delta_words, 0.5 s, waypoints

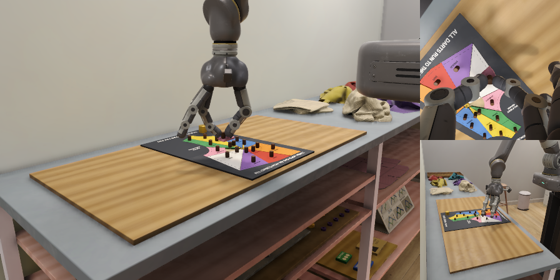R 27 206 859, -4 100 -1, -100 -4 2, 6, tips 0 -16 175, 30 100 175, 0 13 178, -30 100 175. Base. Camera 315, -1 26 96, 100 3 0

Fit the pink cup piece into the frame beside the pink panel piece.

R right 19 down 25 away 117 cw 11 close 6t500508497i500495501m500486494r500496501 B500500500
